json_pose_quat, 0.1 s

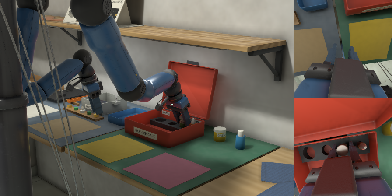R 655 53 832, 42 6 -91, 14 -99 0, 38. L 329 222 899, 24 -5 -97, -20 -98 0, 40. Base. Camera -530 -1349 1425, 56 79 -26, 82 -58 0
{"right": {"position": [0.655, 0.053, 0.832], "rotation": [0.015, -0.974, -0.067, -0.216], "gripper": 0.038}, "left": {"position": [0.329, 0.222, 0.899], "rotation": [0.012, 0.988, -0.100, 0.121], "gripper": 0.040}, "base": [0.000, 0.000, 0.000]}

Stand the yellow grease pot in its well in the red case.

{"right": {"position": [0.652, 0.053, 0.841], "gripper": 0.047}, "left": {"position": [0.328, 0.222, 0.899]}}
